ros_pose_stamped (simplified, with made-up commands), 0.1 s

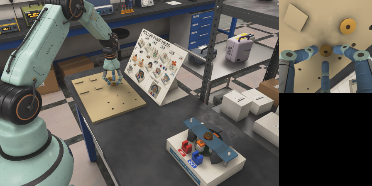R 519 197 45, 0 0 -100, 98 -22 0, 37, tips 0 -26 147, 23 14 146, -23 13 147. Base. Camera -112 -650 691, 58 58 -58, 70 -72 -3
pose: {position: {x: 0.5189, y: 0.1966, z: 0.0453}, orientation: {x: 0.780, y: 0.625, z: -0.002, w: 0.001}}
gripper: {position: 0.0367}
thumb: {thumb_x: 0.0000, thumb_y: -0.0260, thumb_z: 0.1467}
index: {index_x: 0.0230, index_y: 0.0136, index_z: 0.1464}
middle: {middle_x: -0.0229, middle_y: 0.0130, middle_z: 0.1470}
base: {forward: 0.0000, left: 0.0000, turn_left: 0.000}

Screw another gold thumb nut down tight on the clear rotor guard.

pose: {position: {x: 0.5190, y: 0.1976, z: 0.0313}, orientation: {x: 0.780, y: 0.625, z: -0.001, w: 0.001}}
gripper: {position: 0.0269}
thumb: {thumb_x: 0.0000, thumb_y: -0.0219, thumb_z: 0.1467}
index: {index_x: 0.0190, index_y: 0.0106, index_z: 0.1464}
middle: {middle_x: -0.0185, middle_y: 0.0104, middle_z: 0.1469}
base: {forward: 0.0001, left: 0.0002, turn_left: 0.000}
